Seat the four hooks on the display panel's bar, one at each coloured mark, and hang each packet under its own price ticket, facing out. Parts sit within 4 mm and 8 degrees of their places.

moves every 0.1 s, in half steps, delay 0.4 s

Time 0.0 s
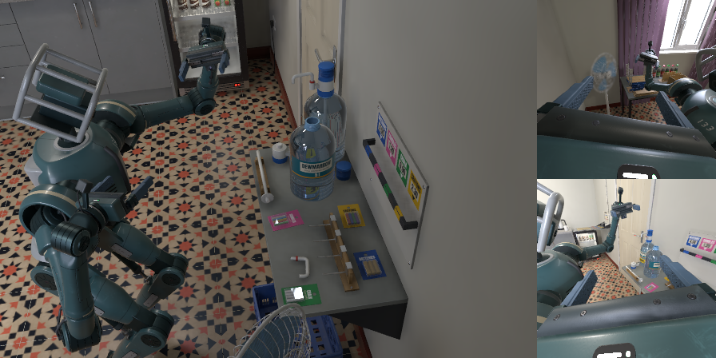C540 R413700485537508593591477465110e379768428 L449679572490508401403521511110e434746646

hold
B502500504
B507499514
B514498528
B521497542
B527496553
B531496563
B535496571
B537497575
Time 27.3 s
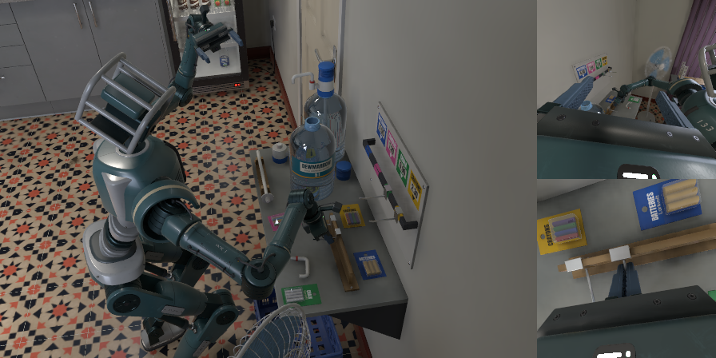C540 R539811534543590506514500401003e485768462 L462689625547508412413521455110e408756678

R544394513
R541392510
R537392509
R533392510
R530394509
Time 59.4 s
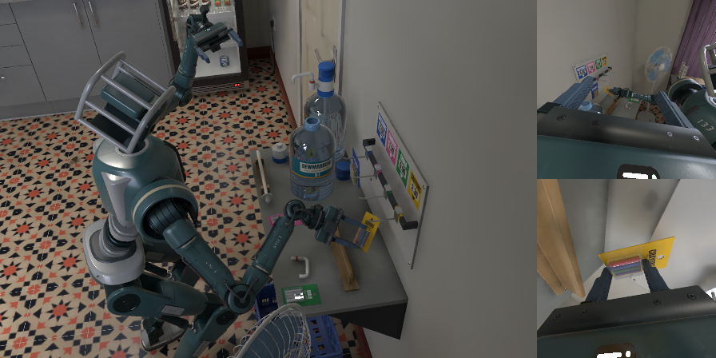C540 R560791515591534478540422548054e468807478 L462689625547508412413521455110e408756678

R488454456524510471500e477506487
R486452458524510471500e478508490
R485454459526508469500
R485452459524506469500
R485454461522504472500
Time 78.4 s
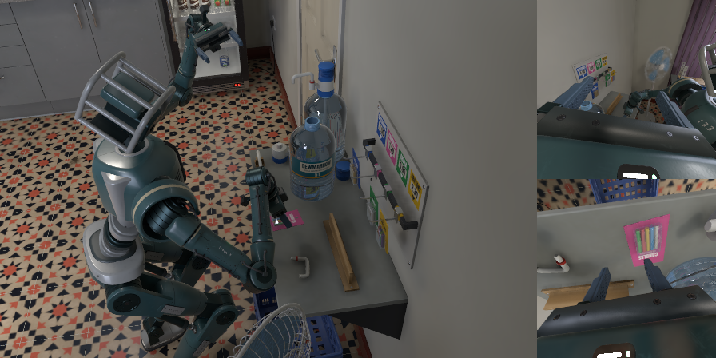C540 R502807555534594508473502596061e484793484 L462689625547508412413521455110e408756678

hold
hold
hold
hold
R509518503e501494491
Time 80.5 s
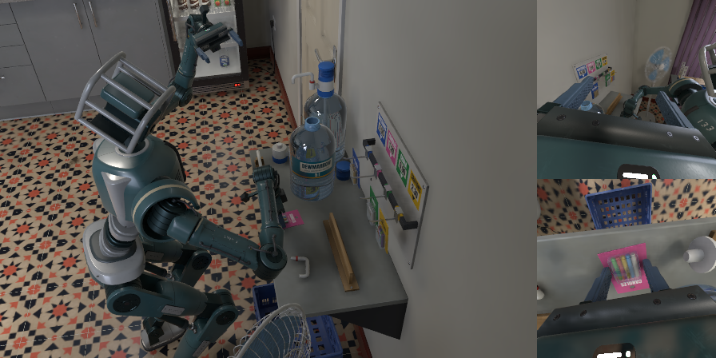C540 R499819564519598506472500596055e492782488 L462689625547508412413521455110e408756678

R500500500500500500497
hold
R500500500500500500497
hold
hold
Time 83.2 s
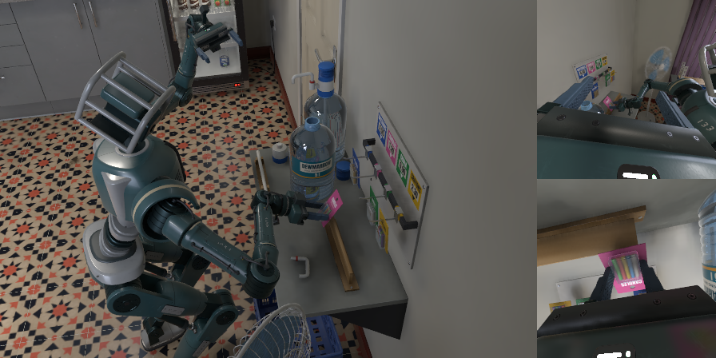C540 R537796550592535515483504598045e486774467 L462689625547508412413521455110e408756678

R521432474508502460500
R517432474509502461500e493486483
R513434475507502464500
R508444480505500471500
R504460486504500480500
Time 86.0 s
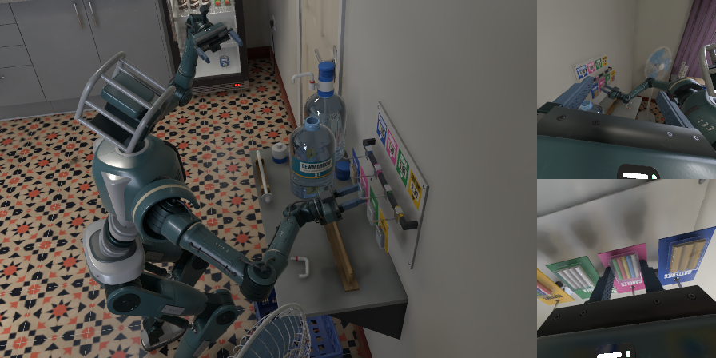C540 R563768540595472513486500599045e485772463 L462689625547508412413521455110e408756678

hold
R500500500500500500510
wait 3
R489500497
R467500494
R441504492500500500508
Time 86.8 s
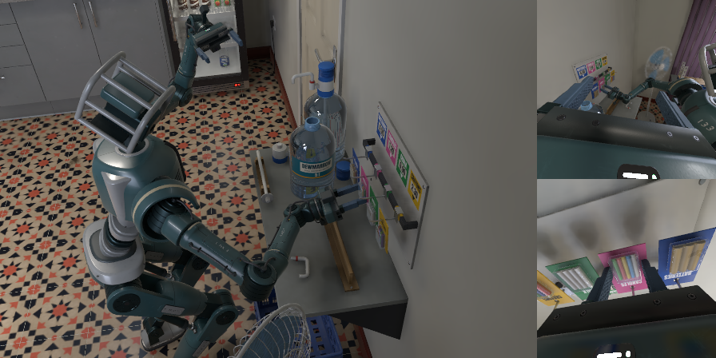C540 R563768540595472513486500599051e485772464 L462689625547508412413521455110e408756678

R421512490
R410520487500500500516e479502475
R410522487e482500478
R423518489502500499503
R441512492
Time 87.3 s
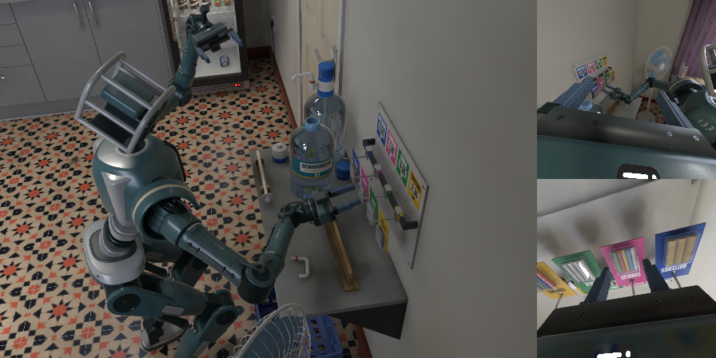C540 R559768539595472513486500599055e483772461 L462689625547508412413521455110e408756678

R463506495
R484502497
R497500499
hold
hold
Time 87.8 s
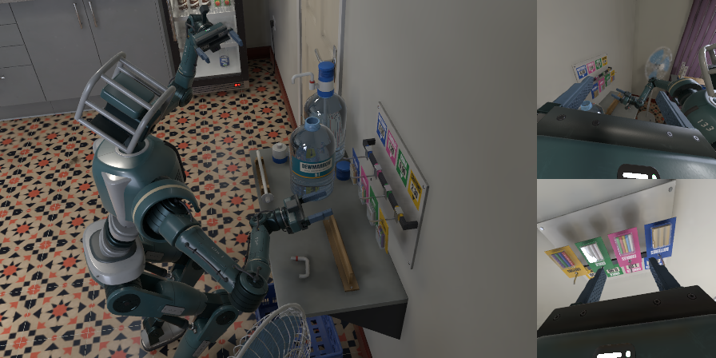C540 R536772536595472513486499599075e479772456 L462689625547508412413521455110e408756678

hold
hold
hold
hold
hold
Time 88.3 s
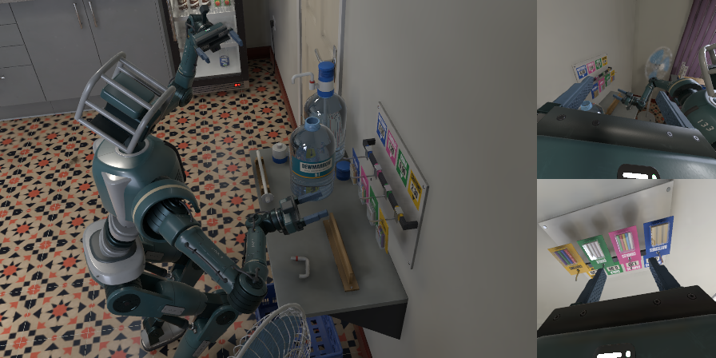C540 R534772536595472513486499599075e478773455 L462689625547508412413521455110e408756678

hold
hold
hold
hold
hold
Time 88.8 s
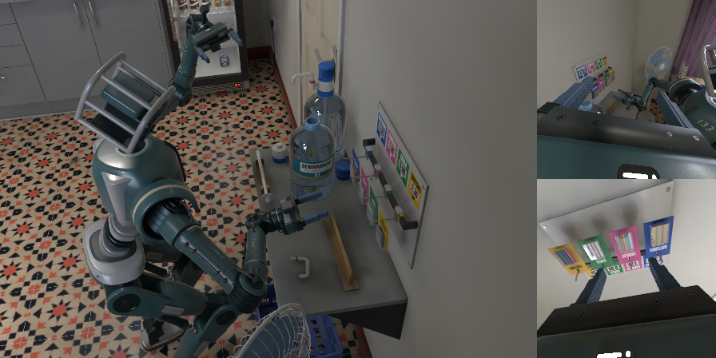C540 R534772536595472513486499599075e478773455 L462689625547508412413521455110e408756678

done
